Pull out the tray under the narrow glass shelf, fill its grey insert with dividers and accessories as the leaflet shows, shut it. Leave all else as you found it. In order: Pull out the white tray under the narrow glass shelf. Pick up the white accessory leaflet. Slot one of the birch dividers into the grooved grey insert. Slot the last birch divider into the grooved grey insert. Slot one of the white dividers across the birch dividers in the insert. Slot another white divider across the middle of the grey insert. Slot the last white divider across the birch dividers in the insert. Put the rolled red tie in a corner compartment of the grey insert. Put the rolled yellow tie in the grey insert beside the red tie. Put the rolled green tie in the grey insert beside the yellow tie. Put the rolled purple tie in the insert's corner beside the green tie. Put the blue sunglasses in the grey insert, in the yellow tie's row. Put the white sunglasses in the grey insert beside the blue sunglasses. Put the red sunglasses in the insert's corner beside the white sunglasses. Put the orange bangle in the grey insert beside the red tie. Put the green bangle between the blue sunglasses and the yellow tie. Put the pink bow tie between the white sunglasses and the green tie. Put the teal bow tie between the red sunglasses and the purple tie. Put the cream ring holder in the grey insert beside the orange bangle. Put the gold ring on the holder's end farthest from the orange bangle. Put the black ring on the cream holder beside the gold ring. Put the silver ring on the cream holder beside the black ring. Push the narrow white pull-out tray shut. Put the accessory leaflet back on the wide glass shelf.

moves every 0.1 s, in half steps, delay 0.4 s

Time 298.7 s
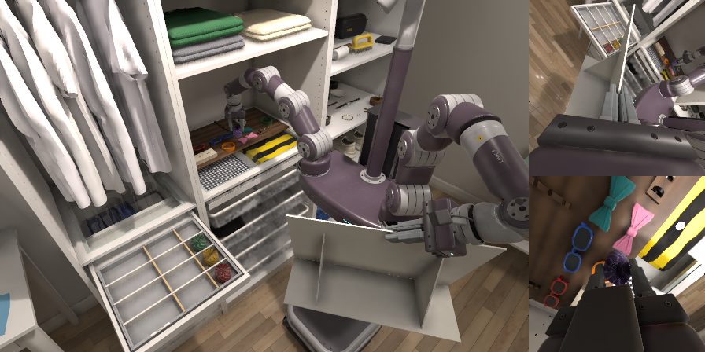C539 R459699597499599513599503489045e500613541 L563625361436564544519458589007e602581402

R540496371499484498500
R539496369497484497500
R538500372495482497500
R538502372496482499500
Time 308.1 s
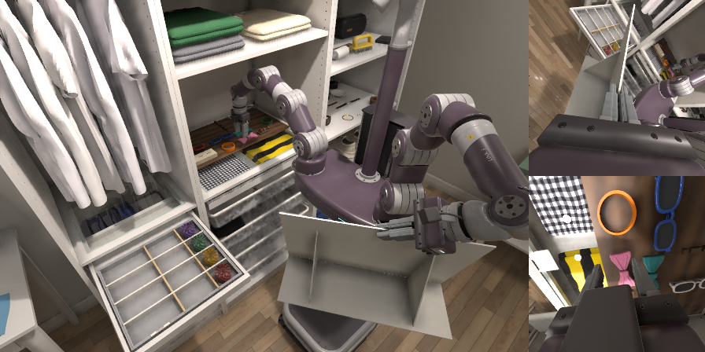C539 R462706598497600503432496574053e495615548 L557625362436563544519458589007e594581404

B511484501
hold
hold
hold
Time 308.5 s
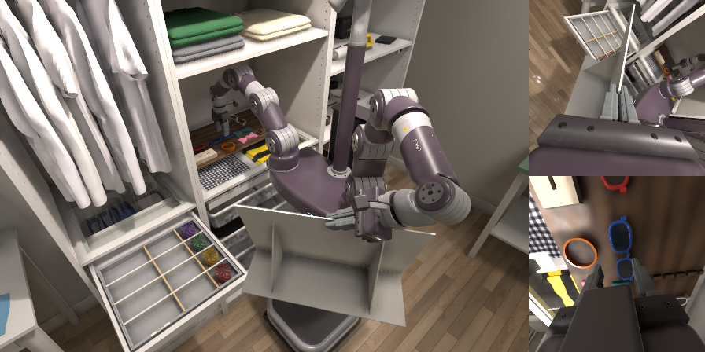C539 R437708605498600502432497573053e474615554 L531625369436564543519458589007e572581410

hold
hold
hold
hold
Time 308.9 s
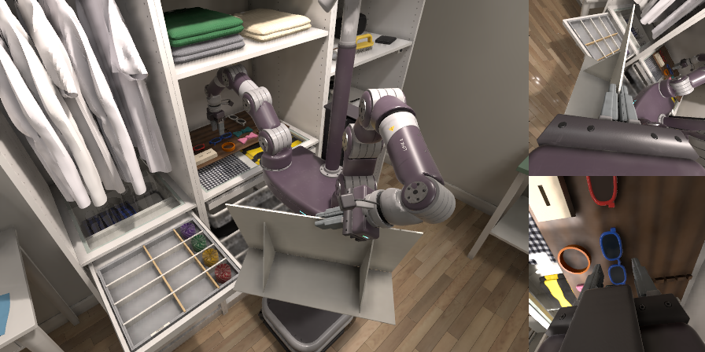C539 R433707605498600503432496573053e469614555 L529625370436563543519458589007e568581411

hold
hold
hold
hold
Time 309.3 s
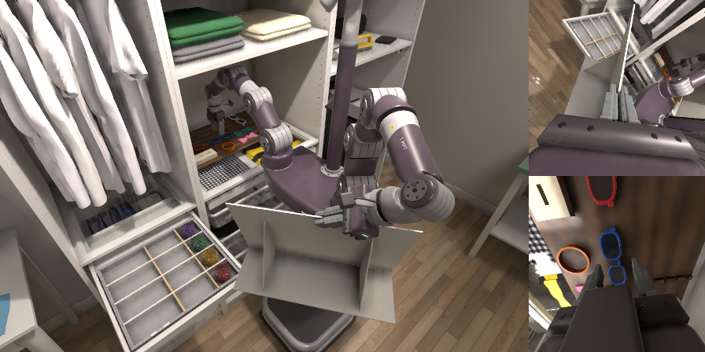C539 R433707606498600502432497573053e469615555 L528625370436564543519458589007e567581412

hold
hold
R508526499497500497500
R515554501496502495500
